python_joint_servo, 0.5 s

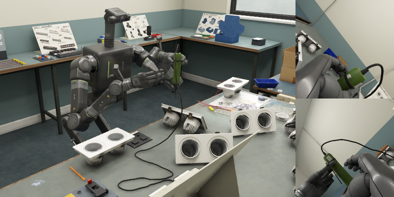R joints 31 26 -16 129 40 -29 85, 487 -66 1107, 24 96 15, 91 -27 32, 85, tips 15 -4 125, 21 97 125, 4 97 125, -12 98 122, -27 95 107. L joints 67 12 -43 119 -5 -83 132, 571 4 1167, 70 -72 -1, -72 -70 0, 32, tips 15 -22 124, 23 -69 126, 6 -69 125, -10 -43 56, -22 -42 51. Torso joints 211. Base. Camera 1493 -1212 1572, -63 68 -37, 73 68 1
right.servo_j([0.534, 0.454, -0.274, 2.250, 0.693, -0.507, 1.479])
right.gripper.move(0.085)
right.move_thumb(0.015, -0.004, 0.125)
right.move_index(0.021, 0.097, 0.125)
right.move_middle(0.004, 0.097, 0.125)
right.move_ring(-0.012, 0.098, 0.122)
right.move_little(-0.027, 0.095, 0.107)
left.servo_j([1.176, 0.211, -0.743, 2.076, -0.085, -1.457, 2.304])
left.gripper.move(0.032)
left.move_thumb(0.015, -0.022, 0.124)
left.move_index(0.023, -0.069, 0.126)
left.move_middle(0.006, -0.069, 0.125)
left.move_ring(-0.010, -0.043, 0.056)
left.move_little(-0.022, -0.042, 0.051)
torso.move(0.211)
base.move(0.000, 0.000, 0.000)

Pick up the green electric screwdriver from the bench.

right.move_thumb(0.015, -0.004, 0.124)
right.move_index(0.021, 0.097, 0.126)
right.move_little(-0.028, 0.097, 0.106)
left.servo_j([1.176, 0.210, -0.742, 2.074, -0.085, -1.455, 2.304])
left.gripper.move(0.018)
left.move_thumb(0.019, -0.045, 0.118)
left.move_index(0.023, -0.057, 0.122)
left.move_middle(0.005, -0.059, 0.122)
left.move_ring(-0.011, -0.043, 0.056)
left.move_little(-0.021, -0.042, 0.051)
base.move(0.002, -0.139, -0.003)
